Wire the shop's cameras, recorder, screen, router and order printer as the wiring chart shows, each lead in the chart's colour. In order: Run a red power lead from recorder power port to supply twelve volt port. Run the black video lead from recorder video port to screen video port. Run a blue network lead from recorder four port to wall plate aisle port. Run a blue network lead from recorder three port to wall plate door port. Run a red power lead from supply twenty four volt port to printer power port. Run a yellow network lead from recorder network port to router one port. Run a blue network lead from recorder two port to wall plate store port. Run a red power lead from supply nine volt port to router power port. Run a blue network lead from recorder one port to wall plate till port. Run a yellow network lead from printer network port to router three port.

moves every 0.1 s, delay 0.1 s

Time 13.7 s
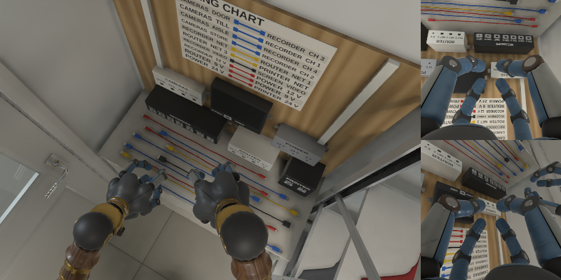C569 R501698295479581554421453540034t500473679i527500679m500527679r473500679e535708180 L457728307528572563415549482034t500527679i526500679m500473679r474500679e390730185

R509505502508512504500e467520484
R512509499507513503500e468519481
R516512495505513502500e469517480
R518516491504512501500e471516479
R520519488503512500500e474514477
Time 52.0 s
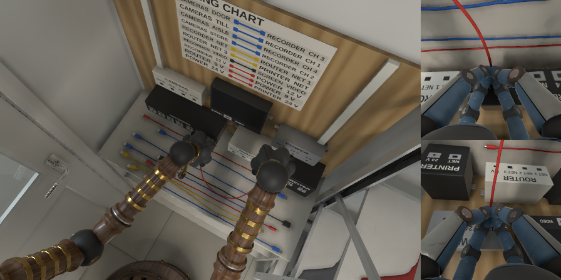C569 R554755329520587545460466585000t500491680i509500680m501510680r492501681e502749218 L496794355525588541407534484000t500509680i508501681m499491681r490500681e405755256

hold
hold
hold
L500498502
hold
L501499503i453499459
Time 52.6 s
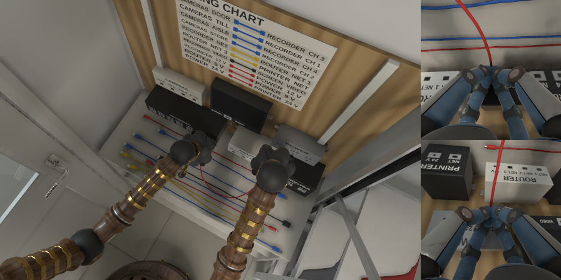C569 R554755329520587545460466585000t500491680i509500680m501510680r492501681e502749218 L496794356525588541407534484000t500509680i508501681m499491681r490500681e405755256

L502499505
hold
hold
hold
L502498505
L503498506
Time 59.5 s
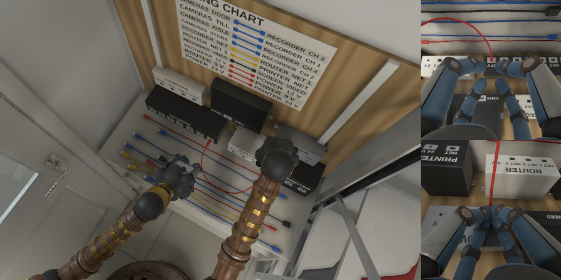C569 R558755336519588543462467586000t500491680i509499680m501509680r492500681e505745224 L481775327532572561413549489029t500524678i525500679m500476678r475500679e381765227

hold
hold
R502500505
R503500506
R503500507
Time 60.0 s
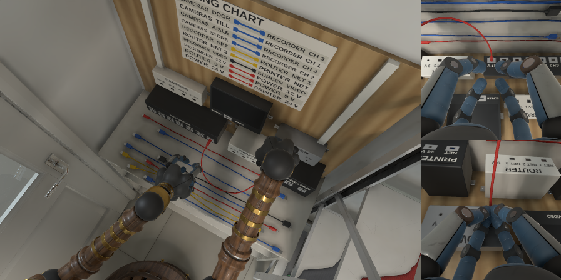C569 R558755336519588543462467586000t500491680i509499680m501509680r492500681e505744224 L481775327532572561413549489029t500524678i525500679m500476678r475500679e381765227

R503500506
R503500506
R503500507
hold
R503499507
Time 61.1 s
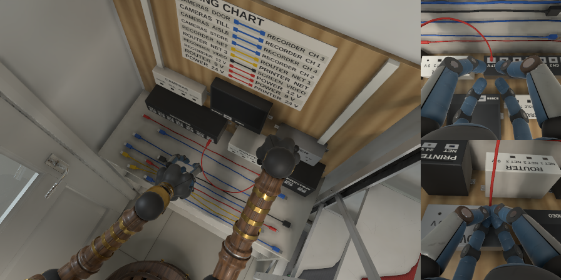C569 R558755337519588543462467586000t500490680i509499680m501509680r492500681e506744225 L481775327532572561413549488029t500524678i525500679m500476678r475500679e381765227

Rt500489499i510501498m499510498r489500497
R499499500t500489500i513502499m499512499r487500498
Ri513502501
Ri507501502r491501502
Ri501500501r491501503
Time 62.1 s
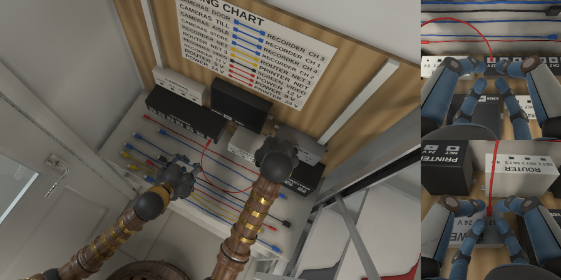C569 R557753334520588544463465586036t500472679i528500679m500527679r468501679e504746223 L481775327532572561413549488029t500524678i525500679m500476678r475500679e381765227

R485494461511502494500r505499499 L496499499500496500500t500506500i506500500m500494500r494500500
R486498456513502493500 L494500500500492500500
R489503452511502494500 L493501501501490500500
R493507450508501496500 L492502502501487500500
R497511450504502497500 L490503503500484500500
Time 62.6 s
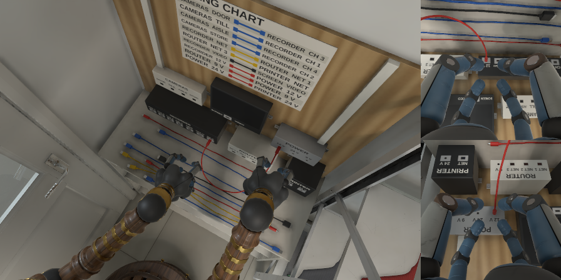C569 R550750312531575559463453580043t500469679i531500679m500531679r468500679e492760196 L479775327526572564415549480040t500530678i530500679m500470678r470500679e381765227

R501514453501505499500 L490503503500483500500
R503515463500511500500 L489502503500483500500
R504514473500516500500 L488502503500482500500
R503512483500517500500r501500500 L488502503500482500500
R503510491500517500500 L488503504500483500500
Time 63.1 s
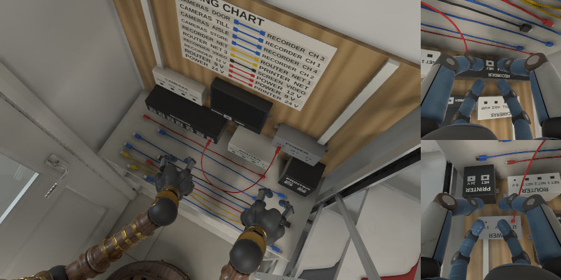C569 R552757290541572556474450583043t500469679i531500679m500531679r469500679e484765174 L472777329505572570426550454041t500530678i530500679m500470678r470500679e386764230

R504510494499518500500 L488503504500483501500
R504509494499518499500 L489502503500482501500
R504509494500518499500 L489502503500482500500
R504509494500518500500 L488502503499482500500
R504509494499517500500 L488503504499482500500
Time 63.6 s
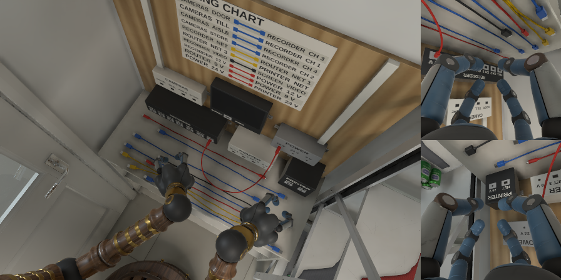C569 R555763285558572539503450587043t500469679i531500679m500531679r469500679e482765174 L466779332481571568445550433041t500530678i530500679m500470678r470500679e393763235

R504508495499517500500 L489505506500483500500
R504508495500518500500 L490508508500483500500
R504509494500518500500 L491509509500482500500
R505510495500517500500 L492512511500482500500
R505512497500517500500 L493516513499483500500
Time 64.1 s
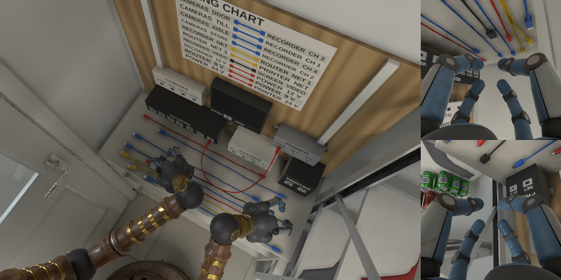C569 R559768282567572518532450581043t500469679i531500679m500531679r469500679e484764180 L459783335460572557472550418041t500530678i530500679m500470678r470500679e401759243

R506515498499518500500 L494518515499483500500
R508517500499518500500 L495519516500483500500
R510521502500517500500 L495520516500484499500
R510525504500517500500 L496518515500486499500
R511527506500517500500 L496514512500489499500
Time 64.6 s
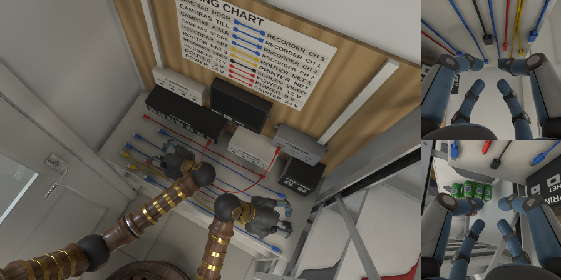C569 R563778281569572494557450565043t500469679i531500679m500531679r469500679e487762191 L456793343443571541500549413041t500530678i530500679m500470678r470500679e412753253

R512529508500517500500 L497510508500492499500
R512528507500516501500 L498505504500496499500
R510525507501513501500
R508520506501511500500
R506515504501508500500 L499499498500500500500
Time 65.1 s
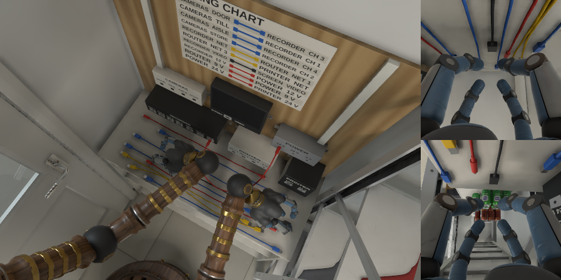C569 R570794285564572472575451545043t500469679i531500679m500531679r469500679e492757206 L455799347438572533512550414041t500530678i530500679m500470678r470500679e417749258

R503508501501504501500
hold
R499499499
hold
L499500499t500498500i498500500m500502500r503500500
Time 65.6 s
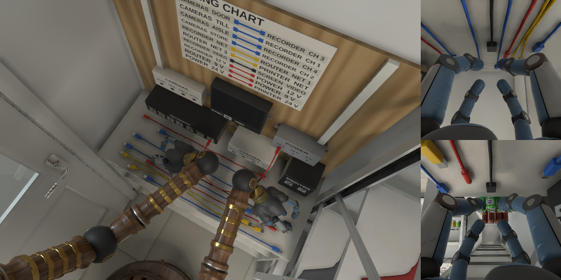C569 R572798286561572467578451538043t500469679i531500679m500531679r469500679e493755210 L455799347438572533512549414041t500530678i530500679m500470678r470500679e417749258

L502508498t500492500i492500500m500507500r508500500
L505516496t500489500i489500500m500511500r512500500
L506520495499500499500t500489500i489500500m500511500r511500500
L505521495t500498499i495500498m500504498r505500498
L502518497t500499500i498500500m500501500r503500499
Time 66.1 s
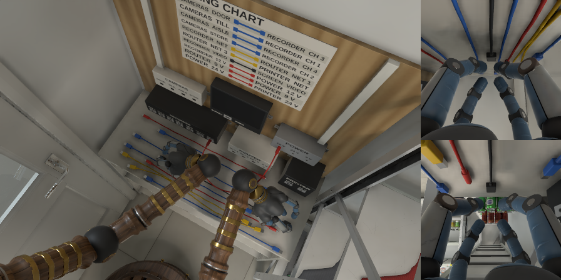C569 R572798286561572468578451538043t500469679i531500679m500531679r469500679e493755210 L457805346438572532512549414021t500520679i521500679m500479679r480500679e418749258

L500514499t500501500r499500500
Lm500500501
L498500500t500503500i503500500m500498500r496500500
L497498500
L497498500t500503501i503500500r497500500
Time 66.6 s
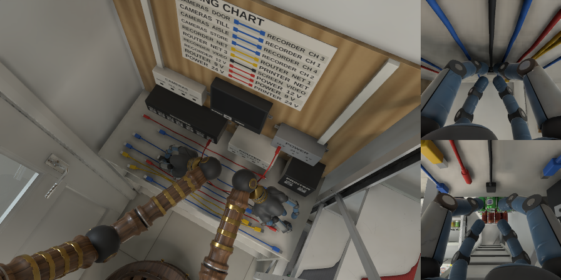C569 R572798286561572468578451538043t500469679i531500679m500531679r469500679e493755210 L457811345439572532512549413020t500520678i519500679m500480679r481500679e419748258

L498498500t500504500i504500500m500497500r496500500
L498498500t500505500m500497500
L498497500t500507500i505500500m500495500r495500500
L498497500t500506501
L497498500t500506500i505500500m500495500r495500500
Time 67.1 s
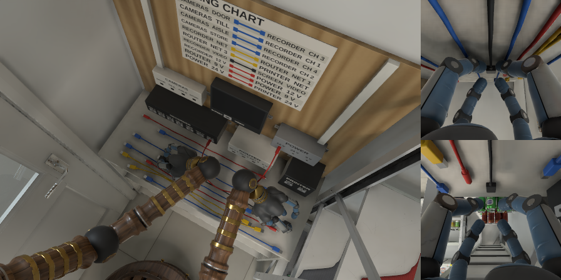C569 R572798286561572468578451538043t500469679i531500679m500531679r469500679e493755210 L457810346439572532512548413031t500526678i525500679m500475678r475500678e418749258

R500500499 L497498500t500504500i504500500m500496500
R505506496 L495498501t500506500i505500500m500495500r495500500
R510513494500499500500 L493498502t500505501i505500501m500495501r495500501
R511515493 L492498503t500504501i505500501m500495501r495500501
R508513495500499499500 L491498504t500504501i505500500m500495500r495500500
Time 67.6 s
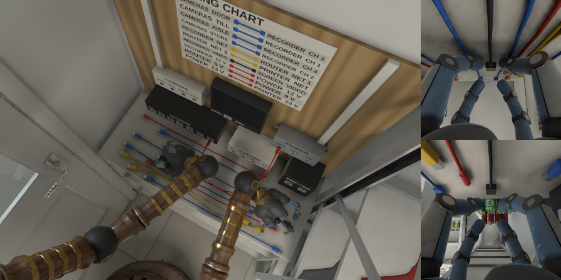C569 R574802284561572468578451539043t500469679i531500679m500531679r469500679e494755209 L455809346439572532512548413046t500534678i532500679m500468679r468500678e417749258

R504511497 L491498504t500505501i505500500m500495500r495500500
R501508499 L491498504t500504500i503500500m500497500r497500500
R500505501 L490498504t500507500i504500500m500496500r496500500
R501503503 L491499504t500506500
R502501504 L494499502
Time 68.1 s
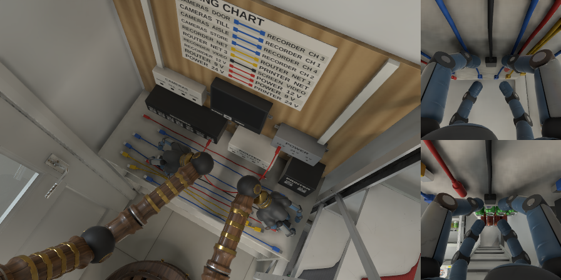C569 R577808283562572468577450539043t500469679i531500679m500531679r469500679e494755209 L450809349439573532512548413058t500540679i538500679m500462679r462500679e414750258

R502499504 L496499501
R502499505 L498500503
R502499505 L501500505t500501501
R502499505 L502500506
R502499505 L502500506
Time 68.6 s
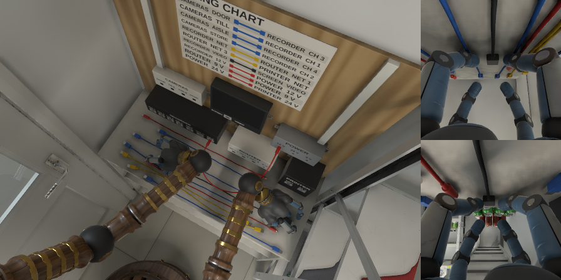C569 R579808286562572468577450539043t500469679i531500679m500531679r469500679e496753212 L449808351439572532512548413062t500542678i540500679m500460679r460500679e414750259

R502497504 L502500505t500501501
R501495503 L502500504t500500501
R499491501500499500500 L502500503
R496486499500498500500 L500499501i501501500
R492484500500496500500 L499495499
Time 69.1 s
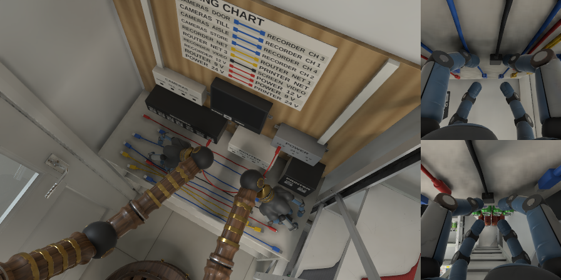C569 R580806288562572468577450540043t500469679i531500679m500531679r469500679e496752214 L451808354439572532512548413061t500541679i539500679m500460679r460500679e417748261

R489484502500493500500 L498491496t500497500i497500500m500503500r502500500
R488486502500492500500 L500487494t500493499i495500500m500505500r505500500
R489489501500493500500 L503485494501501500500i495500500m500505500
R494494500 L506486493501502500500t500494500i495500500m500505500r505500500
L507488492500503500500t500495500i495500500m500505500r505500500
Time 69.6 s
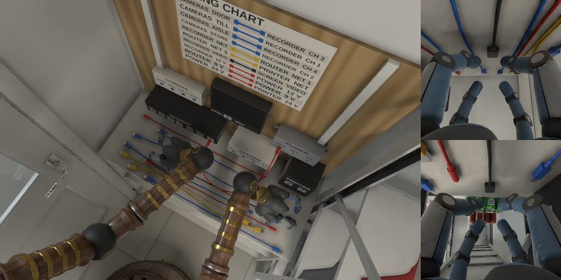C569 R575799290565572476572451549043t500469679i531500679m500531679r469500679e493756208 L451803352439572533512549414052t500535679i536500679m500464679r464500679e416749259

L508489492500503501500t500499499i497500499m500503499r502500499
R499499500 L508491493500503501500t500496498i492500497m500508497r507500497e506499496
L504494495t500499500i499500500m500501500r501500500
Lt500496500i495500499m500504499r505500499
L499499499t500494498i492500497m500507497r508500497
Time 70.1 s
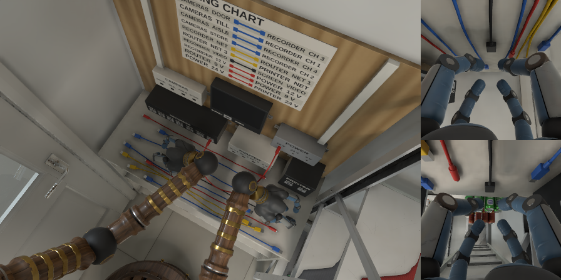C569 R575799290565572477572451549043t500469679i531500679m500531679r469500679e493756208 L456798349441572536507549413039t500530678i529500677m500472677r470500677e416750257

Lt500501501i502500501m500498501r499500501
R500500499 L499501500
R504506497500501500500 L494506503
R508513495500502500500 L490513505500498500500
R509517495500502500500 L490518505
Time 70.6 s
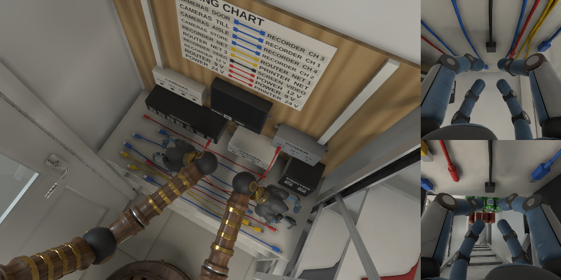C569 R575800289565572476572451549043t500469679i531500679m500531679r469500679e494756208 L455800349440572536507549413040t500530679i530500678m500470678r470500678e416750257

R507519495500502500500 L492520505500499499500
R504517497 L495518502
R500512498 L498512499
R498506499 L499505499
L499501499
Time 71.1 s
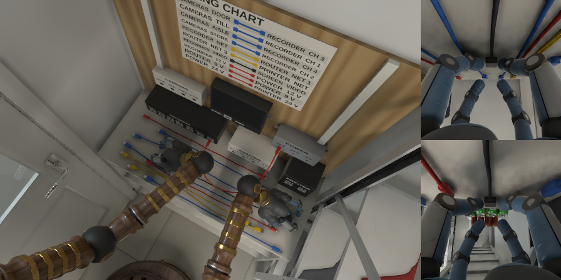C569 R579809288565572474574451547043t500469679i531500679m500531679r469500679e495755209 L452809351440572534509549413041t500530679i531500679m500469679r470500678e416750258

L499500499500500500500
hold
Lt500501500
Rt500498501
Rt500501501i497500500m500497500r503500500 Lt500498500i498500500m500502500r502500500
R500500499t500504501i495500500m500495500r505500500 L499501499t500496500i495500500m500504500r504500500
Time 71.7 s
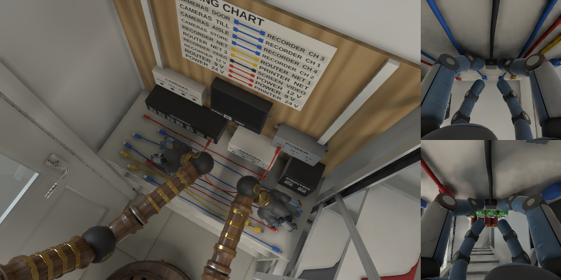C569 R579810288564572474573451547041t500470678i530500679m500531679r470500679e495755209 L452810351440572534509549413041t500530678i531500679m500469679r470500679e416750258

R500502499t500502501i498500500m500498500r502500500 L499502500t500496500m500505500r504500500
R500502499t500504498i493500497m500494497r506500497 L499502500t500499500i498500499m500502499r502500499
R499502500t500505497i489499495m500490495r510500495 L499502499t500497498i494501497m500506497r505500497
R500503500t500507496i486498493m500487494r512500494 L499503499t500495497i490501495m500509495r510500495
R500503500i488497494m500491496 L499503500t500494497i489502494m500510495r510500495
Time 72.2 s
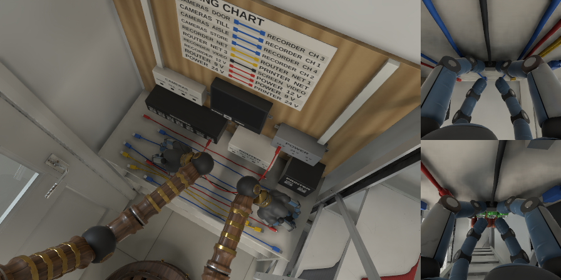C569 R579811288564572474574451547025t500477677i525503678m500521676r479500675e495755209 L452811351440572534509549413028t500524677i526498678m500476677r476500677e416750258

Ri489494495 Li489504495
Rt500503499r502500500 L498501500i490504496r503500499
Ri490492495 Lm500501500
hold
hold
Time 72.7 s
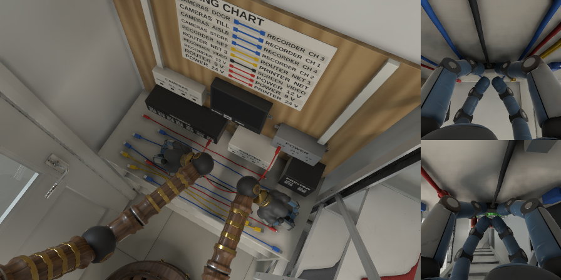C569 R579811288564572474574451547017t500478676i523505677m500515673r486500673e495755209 L452811351440572534509549413018t500522676i524495677m500484673r484500673e416750258

hold
hold
R500500499i490491495 L499500500
R499496499 L499496500
R499492499 L499491500
R498488499t500503499i493492497m500502502r498500501 L499488499i494505497m500499501r498500501
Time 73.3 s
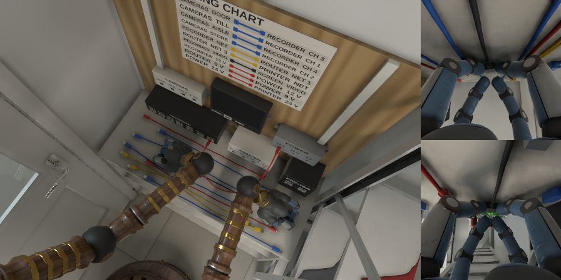C569 R579810288564572474574451547019t500476677i523503677m500514673r486500673e495755209 L452810351440572534509549413019t500523677i523495677m500484673r484500673e416750258

R498486499t500501499i497493499m500506503r494500503 L499487498t500499500i498505499m500495503r495500503
R498487500t500501499i499494499m500507503r492500503 L500487498i500505500m500494503r494500503
R499488500t500503499i499495500 L500489499t500499500
R499493500i497496499r497500501 L500493500i498503499
hold
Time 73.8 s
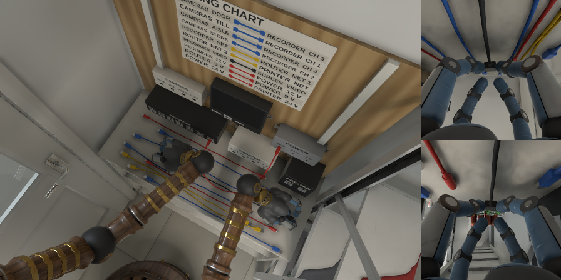C569 R578804288564572474573451547028t500474678i526500678m500521676r479500676e495755208 L452804351440572534509549413026t500524678i525497678m500479676r479500676e415750257

Lt500497499i496502499
hold
hold
hold
hold
R499498498
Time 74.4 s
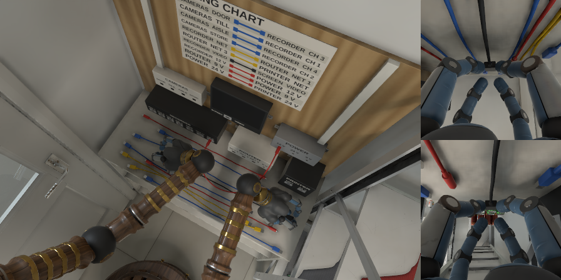C569 R578804288564572474573451547028t500474678i526500679m500522676r478500676e495755209 L452804351440572534509549413026t500524678i525497678m500478676r478500676e416750258

hold
hold
hold
R495490496t500504498i493497497m500498499r503500499 L498490495t500496498i494501497m500503499r503500499
R491480493500499499500t500505498m500497499 L497480490500501500500t500495498
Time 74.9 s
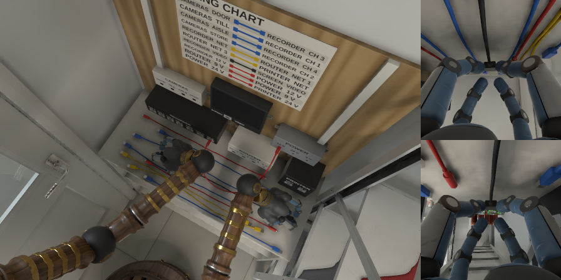C569 R578804288564572474574451547028t500474678i526500679m500522676r478500676e494755208 L452804351440572534509549413026t500524678i525497678m500478676r478500676e416750258

R486473488500497499500t500506497i491497496m500496498r504500498 L494472484501503500500t500494498i493501497m500504499r504500499
R482469483499496499500t500507497i489496495m500495498r505500498 L491468480501506501500t500494497i491503496m500505498r504500498
R477465480499493498500t500508496i488495494m500494497r506500497 L489465476501509502500t500493496i490504495m500505497r505500497
R474464478499491498500t500509496i487494493m500494497r506500497 L487465474501511502500t500492496i488505495m500506497r506500497
R471465476499490498500t500510495i485494492m500494497r506500497 L486465473502513503500t500492496i487505494m500506497r506500497
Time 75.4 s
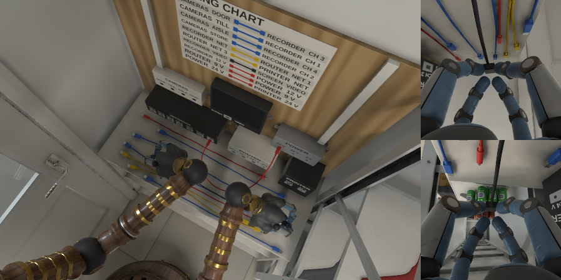C569 R568787280568571481568450554020t500476678i524502678m500515673r485500673e490760198 L449787341445572542498550413016t500521677i523494677m500485673r485500673e408756250

R469466478498488497500t500511494i484493492m500495497r505500497 L487467473502515503500t500491495i486506493m500506497r506500497
R469468483498487497500t500510495i485492492 L490472476501516503500i487508494m500504498
R470472489499486498500i486490493 L494478479501516502500t500490495m499504498r504499498
R471478497499485499500t500510495m499498499 L499485484501516502500i486508493
R473482503499484499500 L503491488501517501500
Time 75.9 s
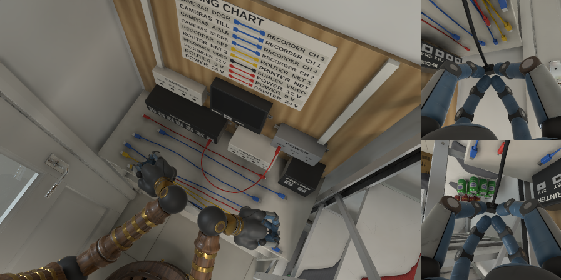C569 R552770271573569499550448570015t500477677i522504677m501511671r489499671e483764180 L444772328458569559471551419011t500520676i520491676m501490671r490501671e393762236

R475485508500483500500 L507496491501517501500
R475487510500483500500 L508498492500517501500t500493497i490509495m499500500r500499500
R476488510500483500500i487488493 L508499492500517500500t500494497i492509496m499498501r499499501
R476488512500483500500t500506496i493489496m499503502r497501502 L509499493500517499500t500495498i493509497m499498502r498499502
R477488516500483500500t500508496i491488495m499502501r499501501 L511500497500518500500t500494497i492509496m499499501r500499501
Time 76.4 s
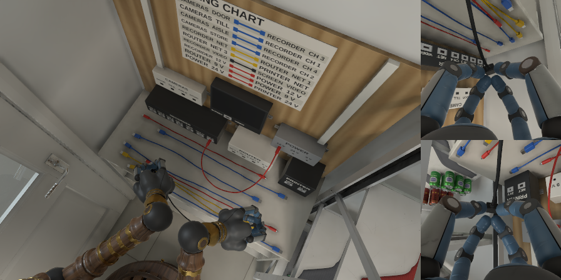C569 R538762277569569522525449582015t500477677i522504677m501511671r489499671e479765172 L449770324479569569446551433013t500521677i519491676m500489672r488501672e384765228

R480488519500482500500i492489496m499503502r497501502 L512500502500518500500
R482489522500482501500t500507497i493492497m499503502r497500502 L513501505500518499500t500492495i490508495m500503498r503499498
R482490523500483501500t500508496i491491496m499501501r499500501 L514502505500518499500t500490495i488508494m500504497r504499497
R481490522500483500500t500509495i489491494m500498499r502500499 L513503504499517500500m500505497r505499497
R480491520500483500500t500511494i487491493m500496497r504500497 L512504503499517500500t500490495
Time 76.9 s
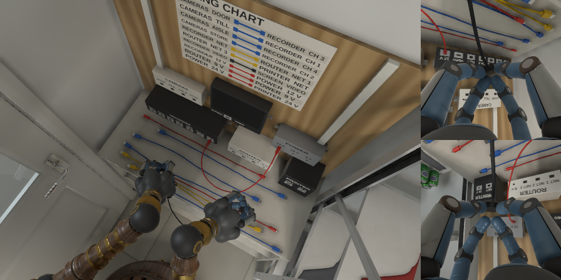C569 R527756290558569543496449586019t500476677i523503678m500515673r486500673e479765172 L458771326504570572427551455013t500522678i518491675m501489672r489501672e377765223

R478494519500483501500t500511494i485490492m500494497r506500497 L512506504499518500500
R477496517499484501500 L513509508498518501500
R476498515499484501500m500497498r503501498 L517514518497517501500
R477500516499485501500t500508496i488490494m499501500r499501500 L522517527497516501500
R486501519499488500500t500509495i486490493m499499499r501501499 L522517530498513501500
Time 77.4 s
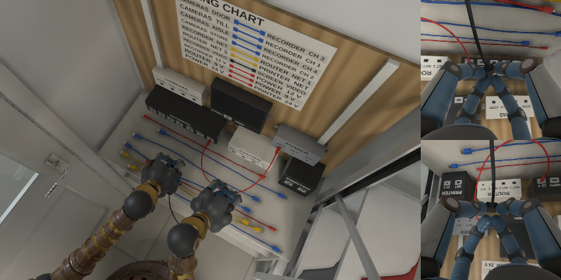C569 R514754300541571557471451582014t500477677i523503677m501511671r490499671e480765175 L468777332524573564415547479013t500522678i518491675m501489672r490501672e376765224

R495502522499491500500t500506497i492491496m499504502r496501502 L519517529499509501500
R502503522500495501500t500508496i490491495m499502501r498501501 L517518527500506500500
R506503520500497501500t500510495i488490494m499500500r500501500 L515519527500503500500
R508503519t500511494i486490492m499496498r504501498 L514519526
R510503519501500500500t500512494i485490492 L513518524
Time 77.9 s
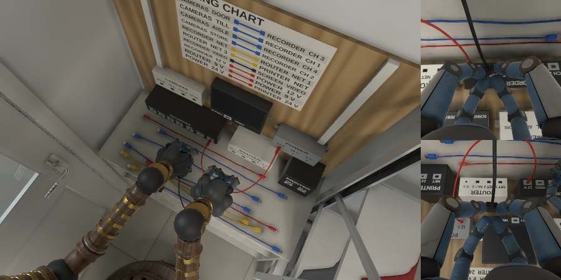C569 R513756313534572560461452579017t500477677i523503677m500513672r488500672e482764183 L478788349531574559412545489013t500522678i518491675m501489672r490501672e385764234

R509503516t500507497i491491496m500502501r498500501 L511515521500500499500
R507502511i489490495m500501501r499500501 L508512517
R503501505t500508496i491491495m499502501r498501501 L504506509
Rt500505498i496493498m499506503r494501503
Lt500491495i492509496m499501500r500499500
